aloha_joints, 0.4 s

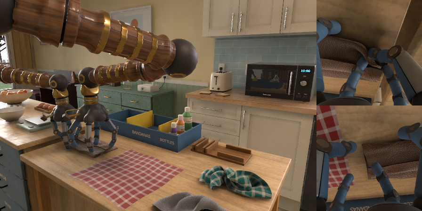R joints 26 77 -108 120 68 -80 60, 485 20 60, 3 2 -100, 78 62 4, 47, tips 0 -47 179, 85 0 179, 0 20 179, -69 0 179. L joints 68 71 -114 127 58 -79 27, 504 250 20, 7 -5 -100, -79 60 -9, 4, tips 0 10 177, 85 0 179, 0 -14 176, -58 1 180. Torso joints 414. Base. Camera -69 -758 437, 77 60 -23, 62 -79 0
[1.192, 1.241, -1.988, 2.209, 1.013, -1.379, 0.475, 0.02, 0.000, 0.010, 0.177, 0.085, 0.000, 0.179, 0.000, -0.014, 0.176, -0.058, 0.001, 0.180, 0.451, 1.352, -1.887, 2.094, 1.181, -1.396, 1.039, 0.24, 0.000, -0.047, 0.179, 0.085, 0.000, 0.179, 0.000, 0.020, 0.179, -0.069, 0.000, 0.179, 0.414, 0.000, 0.000, 0.000]

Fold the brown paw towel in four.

[1.192, 1.240, -1.989, 2.208, 1.013, -1.378, 0.475, 0.00, 0.000, 0.003, 0.173, 0.085, 0.000, 0.179, 0.000, -0.001, 0.169, -0.061, 0.003, 0.178, 0.401, 1.338, -1.879, 2.010, 1.207, -1.400, 1.003, 0.24, 0.000, -0.048, 0.179, 0.085, 0.000, 0.179, 0.000, 0.020, 0.179, -0.070, 0.000, 0.179, 0.414, 0.000, 0.000, 0.000]
